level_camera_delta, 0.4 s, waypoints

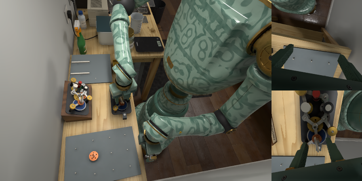R 9 633 354, 0 100 -1, 90 1 43, 44. L 120 639 149, 0 100 -1, 14 -1 -99, 110. Base. Camera 731, 10 84 54, 99 -12 0

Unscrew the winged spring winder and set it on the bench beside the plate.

R501500500501401502456 L500500500 B500500500
